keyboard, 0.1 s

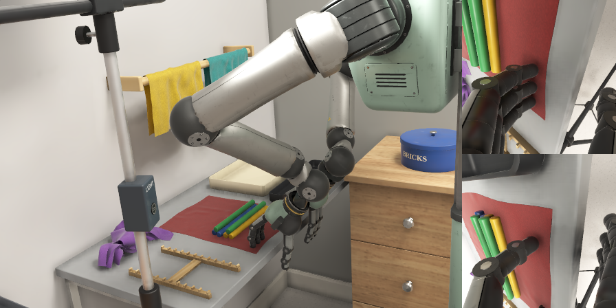R 112 625 1324, -55 76 35, 63 65 -42, 72, tips 0 -9 143, 23 80 144, 0 80 144, -23 80 144. L 21 624 1177, -54 76 35, 64 65 -41, 76, tips 0 84 141, 23 -10 147, 0 -10 147, -23 -10 147. Base. Camera 1393, -3 31 95, 100 9 0

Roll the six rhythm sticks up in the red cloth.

R> x1 L> thumb 0 3 -2
